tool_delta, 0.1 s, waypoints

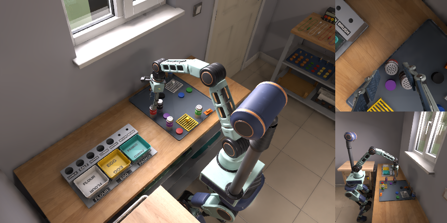R -44 1220 1129, -14 99 -4, -27 0 96, 60. Base. Camera 1364, 3 76 65, 100 -4 0

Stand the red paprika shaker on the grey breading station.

R494500539499500499500 B500500500
